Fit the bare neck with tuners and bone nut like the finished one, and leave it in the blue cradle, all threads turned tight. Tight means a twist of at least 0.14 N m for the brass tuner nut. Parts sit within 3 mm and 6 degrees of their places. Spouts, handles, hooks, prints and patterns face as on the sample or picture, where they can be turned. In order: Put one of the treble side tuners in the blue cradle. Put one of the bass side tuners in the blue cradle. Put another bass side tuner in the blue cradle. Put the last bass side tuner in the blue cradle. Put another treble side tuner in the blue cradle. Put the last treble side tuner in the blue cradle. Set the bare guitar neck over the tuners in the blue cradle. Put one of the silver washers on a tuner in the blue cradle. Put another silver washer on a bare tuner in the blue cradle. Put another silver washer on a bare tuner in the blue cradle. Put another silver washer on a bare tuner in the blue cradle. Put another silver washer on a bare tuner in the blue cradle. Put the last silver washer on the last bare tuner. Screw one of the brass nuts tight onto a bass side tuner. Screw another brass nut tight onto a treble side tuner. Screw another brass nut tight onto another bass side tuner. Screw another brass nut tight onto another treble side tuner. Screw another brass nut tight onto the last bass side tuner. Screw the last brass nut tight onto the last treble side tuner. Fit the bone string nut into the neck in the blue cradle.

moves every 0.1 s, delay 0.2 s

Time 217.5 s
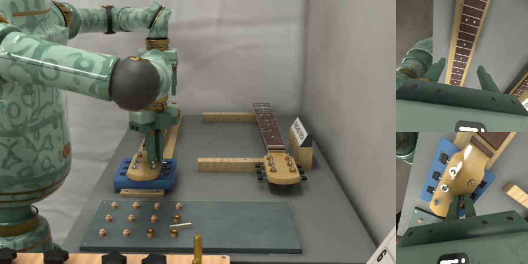C517 R471609546500600500573500568012e470547474 L470586627500600501600500496075e426537684

R499500500500497500500
R499500500500477500500
R499500500499455500500
R500499500500444499500
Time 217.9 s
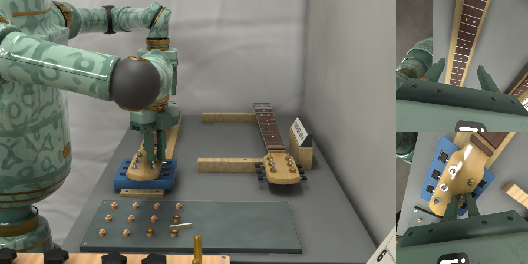C517 R472609546500600500571500571021e470546474 L470586627500600501600500496075e426537684

R499499500500442500500
R499500500500441500500
R500500500500441500500
R500499500500442500500
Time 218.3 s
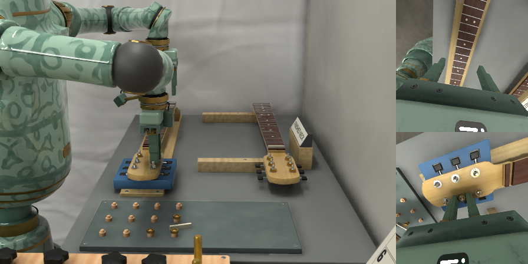C517 R472609546500600500499500600021e471540475 L470586627500600501600500496075e426537684

R500499500500442500500
R499499500500442500500
R499499500499442500500
R500499500499442500500
